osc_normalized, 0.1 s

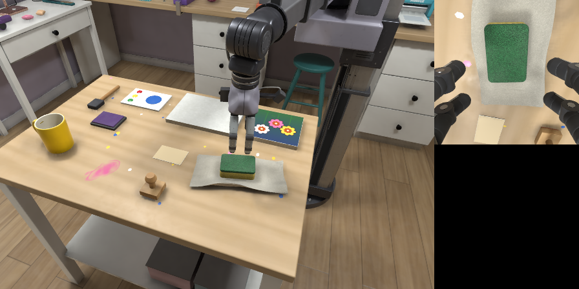R 195 775 888, 0 0 -100, -26 97 0, 75, tips 18 -45 147, 18 45 147, -18 45 146, -18 -46 147. Camera 72 1314 1340, 24 -71 -66, -94 -33 1

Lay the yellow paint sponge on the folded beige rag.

[0.000, 0.000, 0.063, 0.000, 0.000, 0.000, -0.20, 0.000, 0.000, 0.000, 0.000, 0.000, 0.000, 0.000, 0.000, 0.000, 0.000, 0.000, 0.000]
